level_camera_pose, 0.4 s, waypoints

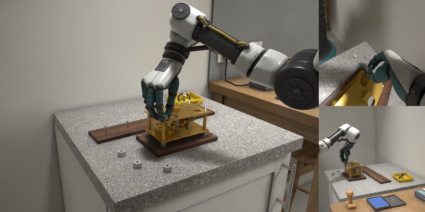R 12 253 672, 0 100 0, -65 0 -76, 15, tips 15 31 125, 24 61 126, 6 61 125, -10 40 66, -22 39 59. Base. Camera 1227, 0 32 95, 100 0 0
R503563418500600500435500424015t500500500i500500500m500500500r500500500l500500500 B500500500

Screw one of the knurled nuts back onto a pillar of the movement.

R504563418500600500401500485000t501513496i499495498m499494498r500500497l501500497
